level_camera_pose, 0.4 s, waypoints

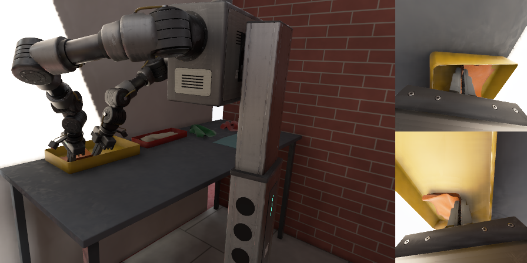R -431 419 1138, -46 88 8, 69 42 -59, 4. L -498 420 1057, -27 90 33, -69 -42 58, 4. Base. Camera 448, 1 25 97, 100 -4 0
R392605534454588508569542441004 L376605514473590533431458558004 B500500500

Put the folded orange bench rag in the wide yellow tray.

R392605534454589507570541441019 L376605514473591532430459559013
